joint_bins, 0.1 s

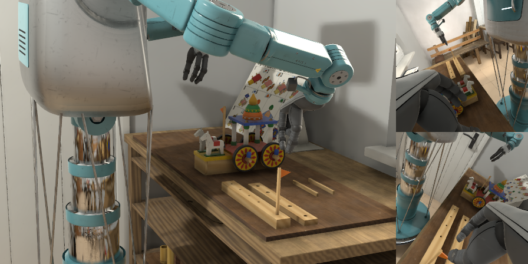R joints 31 68 -43 79 110 -79 -85, 347 -414 956, -18 0 -98, 11 99 -2, 9, tips 15 30 124, 15 64 125, 6 44 74. L joints 37 41 -28 83 94 -102 -54, 382 256 1015, -39 -5 -92, -5 100 -3, 50, tips 15 -14 124, 21 -79 125, 4 -79 125. Torso joints 437. Base. Camera -366 -1599 1307, 38 90 -23, 92 -38 2

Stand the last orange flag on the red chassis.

127 125 127 124 127 129 125 23 128 128 128 128 128 128 128 128 128 128 128 128 128 128 128 128 132 128 128 128 128 128 128 128 128 128 128 128 128 128
